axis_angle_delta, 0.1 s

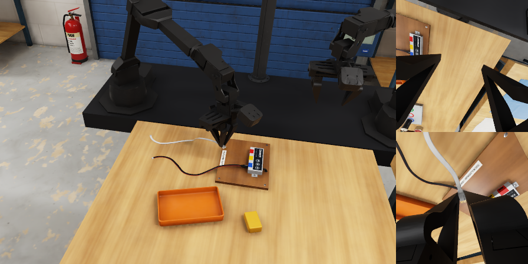R 355 -82 78, 11 7 -99, -82 57 -5, 9. L 274 186 203, -3 -1 -100, -5 100 -1, 66. Camera 1111 -24 707, -78 -13 -62, -18 98 2

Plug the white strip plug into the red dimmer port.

right position: -2.5 1.6 -0.9; rotation: -0.01 0.00 1.00 18.0; gripper: 0.0
left position: 0.0 0.0 0.0; rotation: 0.00 -0.17 -0.99 0.1
